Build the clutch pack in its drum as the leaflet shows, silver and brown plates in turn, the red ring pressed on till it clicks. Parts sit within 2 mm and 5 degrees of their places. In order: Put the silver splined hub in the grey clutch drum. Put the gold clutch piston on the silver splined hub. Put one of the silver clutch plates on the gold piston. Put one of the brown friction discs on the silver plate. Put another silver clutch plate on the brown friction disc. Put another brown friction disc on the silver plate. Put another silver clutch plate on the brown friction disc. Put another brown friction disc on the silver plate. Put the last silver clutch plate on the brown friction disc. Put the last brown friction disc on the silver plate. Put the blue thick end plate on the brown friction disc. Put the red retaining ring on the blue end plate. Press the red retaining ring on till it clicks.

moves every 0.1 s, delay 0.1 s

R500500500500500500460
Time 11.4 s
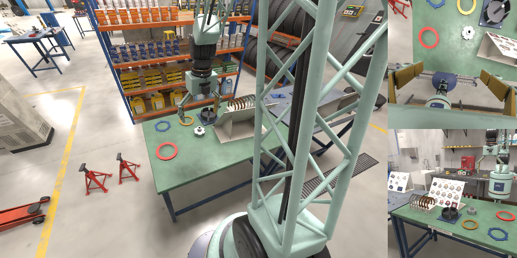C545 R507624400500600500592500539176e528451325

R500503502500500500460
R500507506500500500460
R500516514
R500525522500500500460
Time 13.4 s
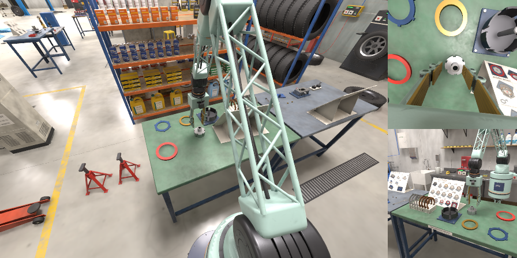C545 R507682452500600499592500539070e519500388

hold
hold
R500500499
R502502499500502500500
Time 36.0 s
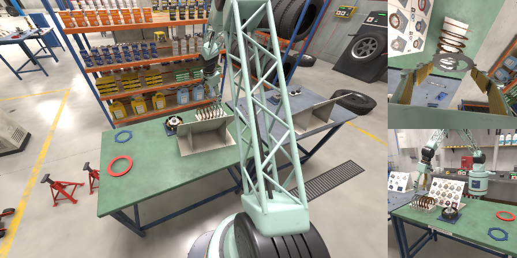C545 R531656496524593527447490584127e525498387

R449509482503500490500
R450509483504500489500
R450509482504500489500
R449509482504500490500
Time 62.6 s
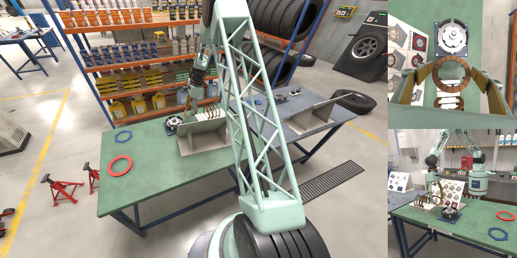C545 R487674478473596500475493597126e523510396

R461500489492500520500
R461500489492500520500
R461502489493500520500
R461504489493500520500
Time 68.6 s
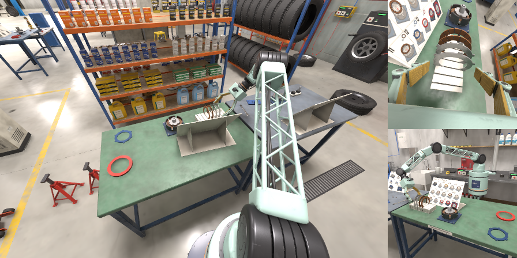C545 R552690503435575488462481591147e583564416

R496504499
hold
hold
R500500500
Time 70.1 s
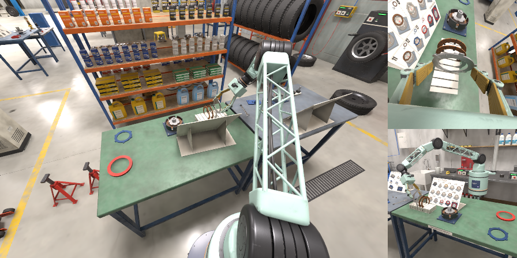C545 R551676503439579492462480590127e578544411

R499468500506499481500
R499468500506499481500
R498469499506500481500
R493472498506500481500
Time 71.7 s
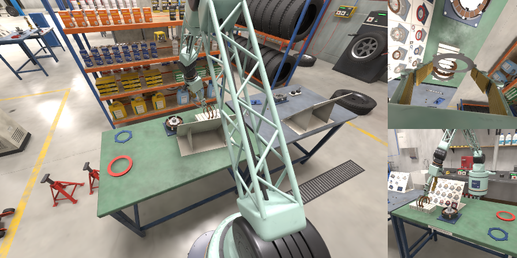C545 R504660485529592528446491584127e502499382

R450510483506500484500
R450510484506500485500
R450509483506500485500
R451510483506500485500
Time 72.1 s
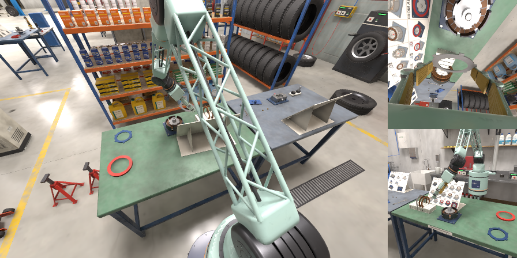C545 R483663478547580536445495583127e477509379

R452513483506500485500
R458521486506500487500
R466530489505499490500
R479536493
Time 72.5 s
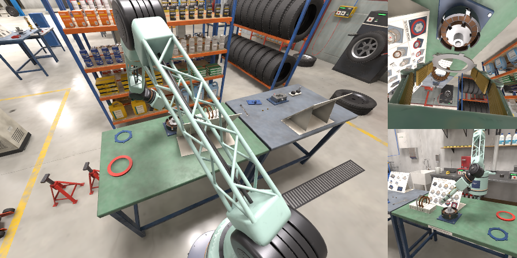C545 R463670471562567541445500584127e455526376

R490534496
R496525498
R498516499
R499507499
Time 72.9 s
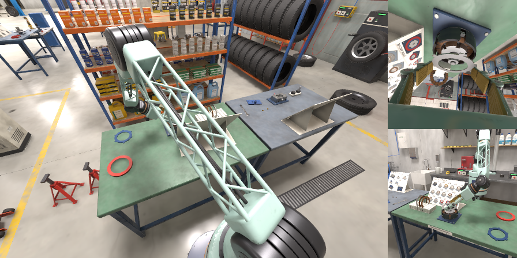C545 R459683470564564543444500583127e450536378

hold
hold
hold
hold
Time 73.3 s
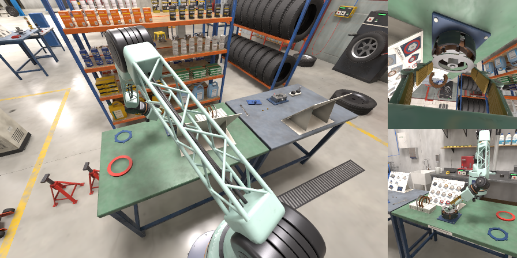C545 R459684470563565543444499583127e450536378

R500503500
R501506500500501499500
R501509500
R500509500
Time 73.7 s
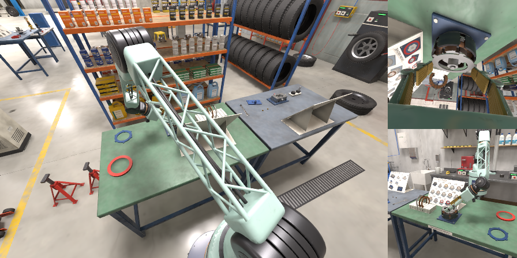C545 R459686470564564542445500584127e450538379

R500507500
R500505500500499500515
hold
hold
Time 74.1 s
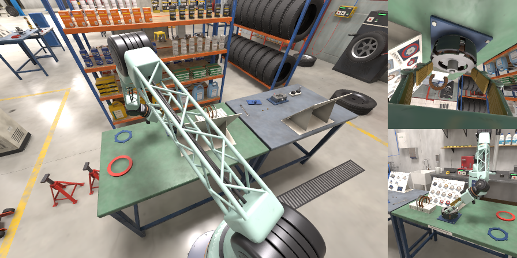C545 R459689470564564543445500583130e449540379

R500500500
hold
hold
hold
R500494500
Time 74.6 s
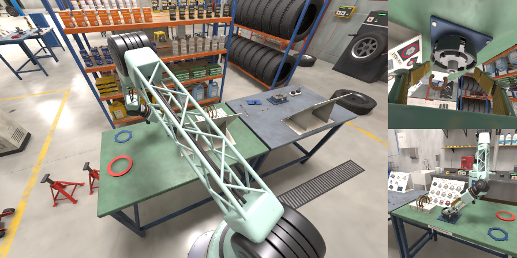C545 R459689470564564543444500583142e449540379

R501486500501501501503
R505474501502503501500
R513468503503504502500
R528476508503504502500
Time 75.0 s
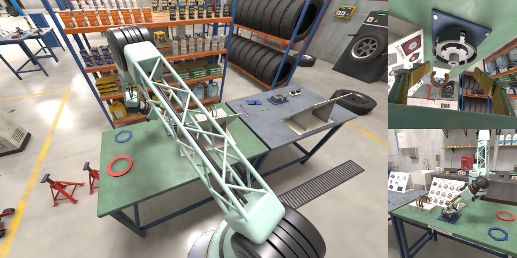C545 R462679470564564543447496585145e453532378

R543490512503505502500
R550502516503505501500
R550504515503505501500
R550504514503504501500
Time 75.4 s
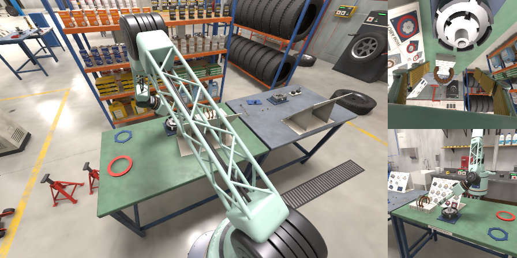C545 R481677476565564541453491588145e465528384

R550505515503504501500
R550506514504504502500
R548507514504504502500
R541510512503503501500
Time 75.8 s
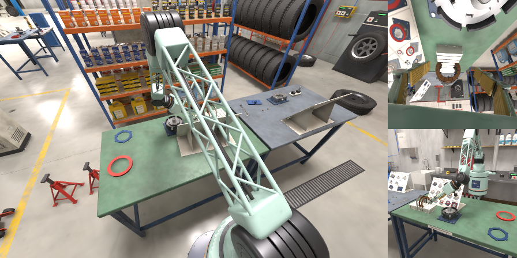C545 R503680483566564540459485590145e477528391

R532513509502503501500
R521511506
R512507503502501500500
R505504501
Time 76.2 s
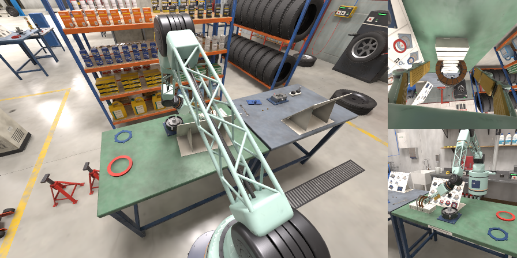C545 R513685486566564539463483591145e484530396

hold
hold
hold
R504503502
R508508505
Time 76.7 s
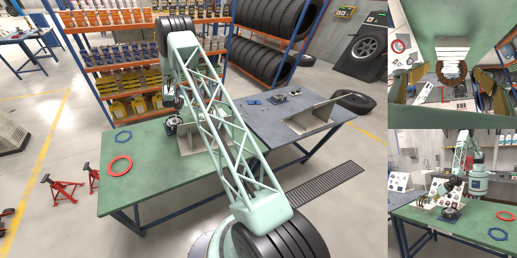C545 R514685486566563540462482591145e484531396

R513513509
R515515510
R514513507
R510508505500499500474
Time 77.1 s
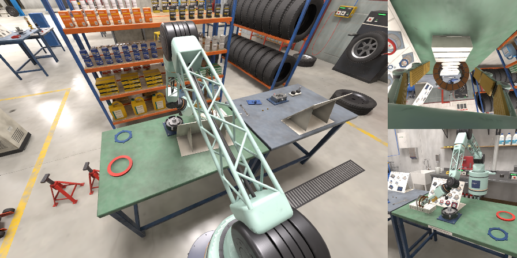C545 R520691490567563539463483591145e487537400

R504503503
hold
R500501500
hold
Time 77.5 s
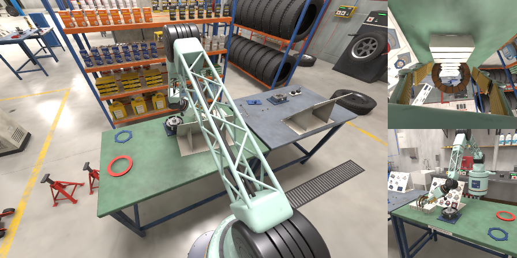C545 R521692491566563540462483591126e488537401

hold
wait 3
R500494500
R500486500
R500474500499500502500
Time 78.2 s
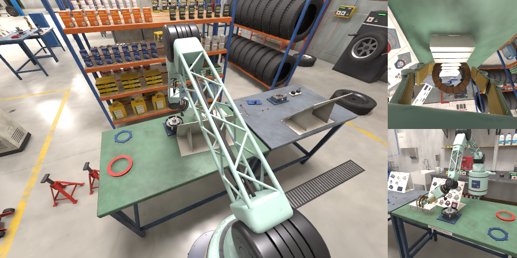C545 R521691490566563540462482591126e489535400

R498469499498500504500
R494478497496501509500
R490489496494501514500
R489496497492500517500
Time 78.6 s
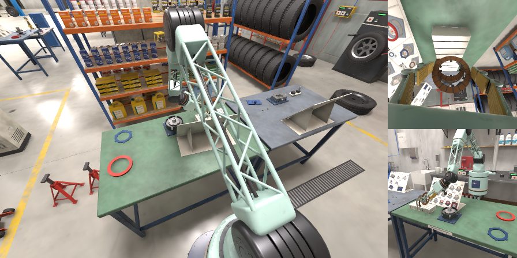C545 R519680490560570538463482591126e494522395

R489495496492500518500
R488495497492500519500
R488496497492500519500
R488496497492500520500
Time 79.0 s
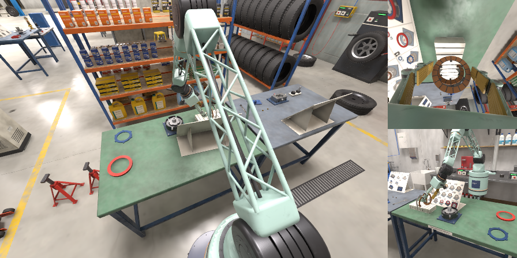C545 R514679488542586529468484593126e503513393

R488495497492499519500
R489495496492499519500
R489496496492500518500
R488496497493500518500
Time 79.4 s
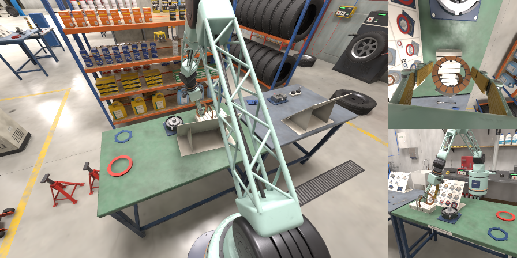C545 R509677486519596520471486595126e514508392

R486497497493500519500
R483497495492500519500
R479497493492499519500
R472498492492499520500
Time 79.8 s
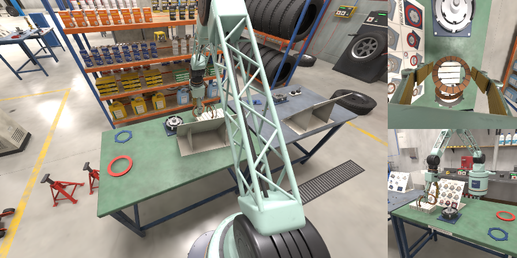C545 R502675484495599509474490596126e522508394

R467499490493500520500
R462499489493500520500
R459499487493500520500
R457500487492499520500
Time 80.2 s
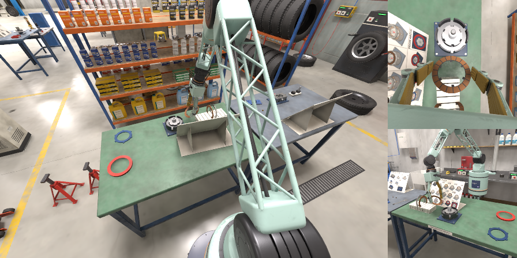C545 R488674479471596499476493597126e525511397

R456501486492499520500
R455502486492500520500
R456504486493500520500
R464513488494500517500
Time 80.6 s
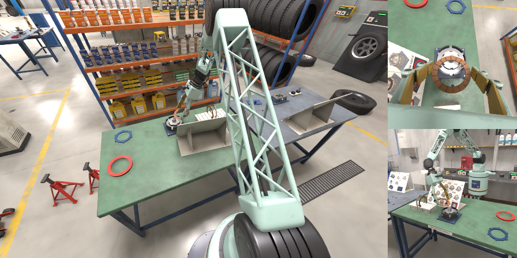C545 R469674473448585489476498597126e524519402

R474523492496500511500
R485524495498500506500
R493518497
R498509499
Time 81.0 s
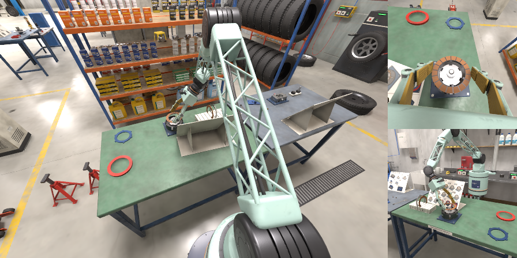C545 R459683470438577484475500597126e523529406

hold
hold
R500500499
hold
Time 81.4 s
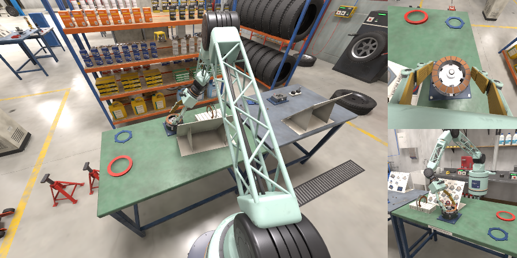C545 R459684470438577485476500597126e523529407

hold
R500503500500501501500
R500506500
R500509500499501501500
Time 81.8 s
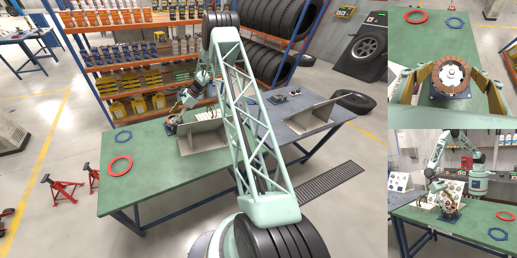C545 R458685470437576485477500597126e523530407

R500509500499500501500
R500507501499500501500
R500504500500500501515
R500502500
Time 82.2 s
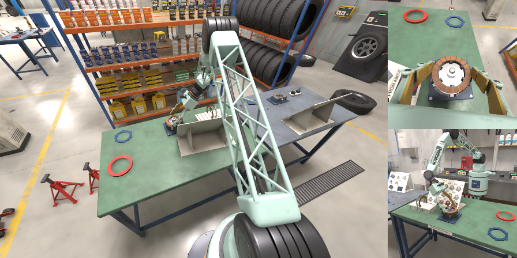C545 R459688470436575484477501597126e524534409

hold
hold
hold
hold
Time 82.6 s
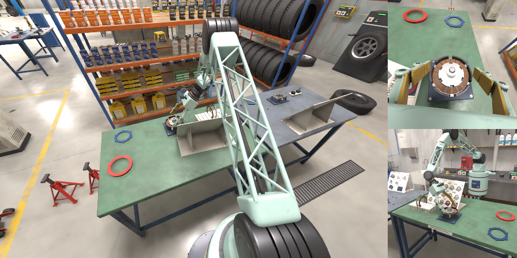C545 R459689470436575484477500597141e524534409

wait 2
R499494500
R500486500500500500506
R505473501501499500500
R512465504502498500500
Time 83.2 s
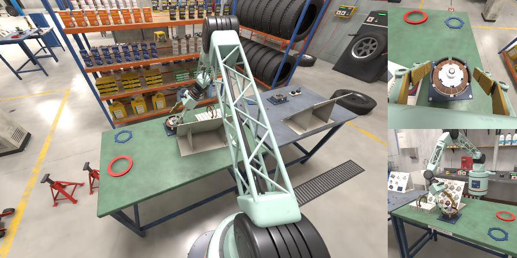C545 R459685470436575485477500597141e524529407

R527469509503498500500
R541480514502498501500
R549489516501497501500
R551492517502497501500
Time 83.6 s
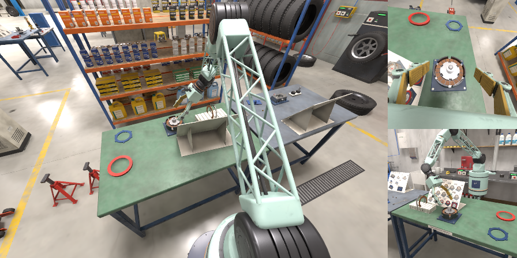C545 R472673474436576486474496597147e535524405

R550492516502498501500
R551493517502498501500
R550493517502498500500
R550493517502498500500
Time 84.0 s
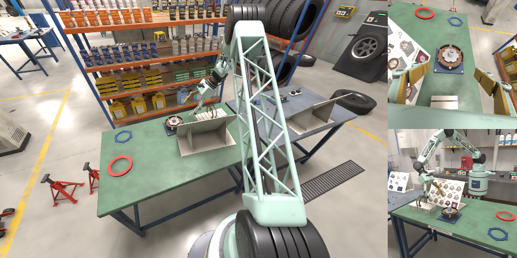C545 R494670482435575487471492595147e549526407

R550493516502498500500
R550493517503498501500
R549494517503498501500
R550496517502498500500
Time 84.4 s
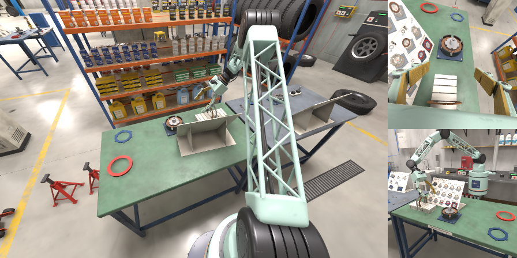C545 R516666489435575487468488594147e562530408

R549503516502498500500
R548511516503498501500
R545522515503498501500
R540528514503498500500
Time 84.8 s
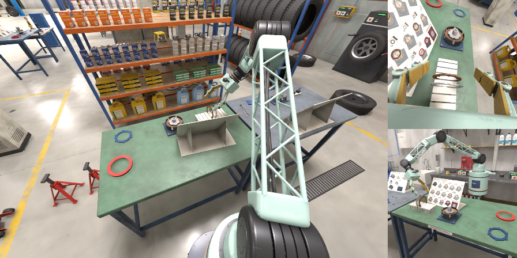C545 R538668497435575487464485592147e575542411

R531530511503499500500
R523528508503500500500
R515523505502500500500
R508514503
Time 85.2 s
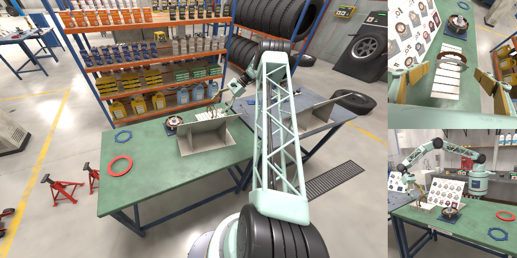C545 R550680501435575488462482591147e582556414

R503506502
hold
hold
hold
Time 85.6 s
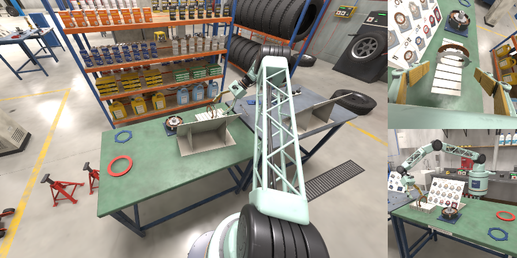C545 R552683501435575488462481591147e583557414

R496505499
R491510499
R486515498
R484517497
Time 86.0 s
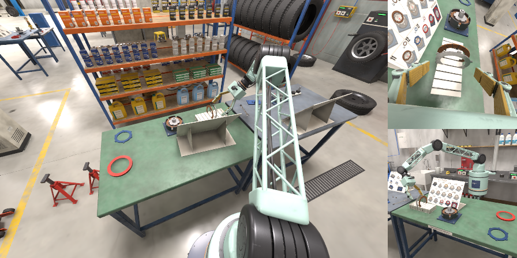C545 R549686501435575488462481591147e581558415

R486515497501500500500
R491510498501500500474
R496504499
hold
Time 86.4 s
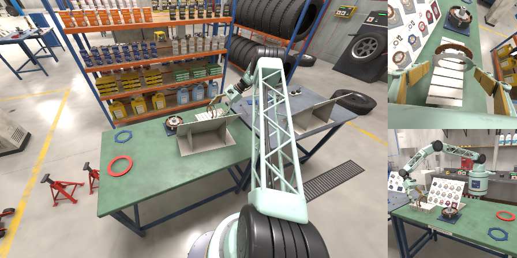C545 R544691500435575489462480590146e579559416

hold
R500500500
hold
hold
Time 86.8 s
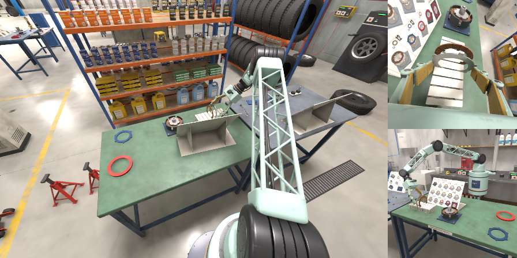C545 R544691500435575489462480590127e579559416

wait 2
R500493500
R500485500
R500471499500500499500
R499463499501500497500
R495462498503500492500
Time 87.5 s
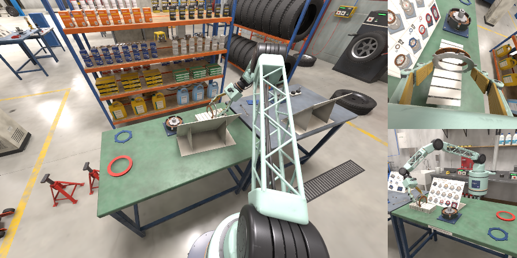C545 R544683499435576490463480591127e578549413

R490468497505499486500
R486471496505499482500
R486471495506499481500
R487470495507499481500
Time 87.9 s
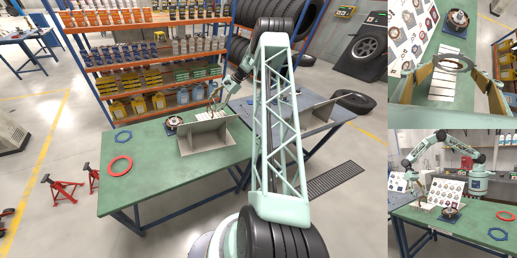C545 R540669498451587497459480589127e565524404

R487471496507499480500
R485472495506500480500
R482475494506500480500
R478482492506500480500
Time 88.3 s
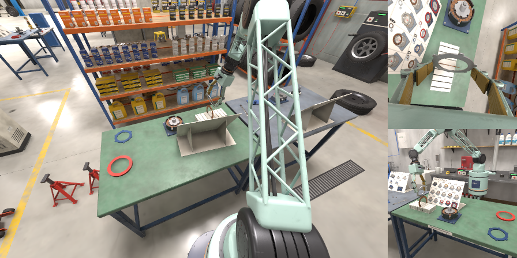C545 R534658496475597507454482587127e549504393

R472489491506500480500
R465498489506500481500
R461504487506500482500
R458509487506500482500
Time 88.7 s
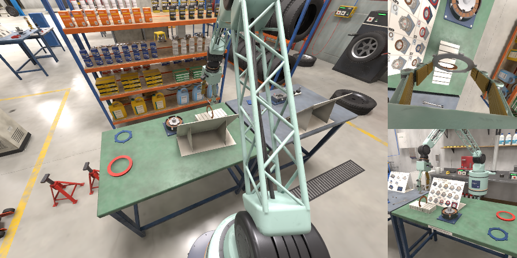C545 R521654491501599517450486586127e528496386

R455513486506500483500
R453515485506499483500
R453516485507499483500
R451516484507500483500
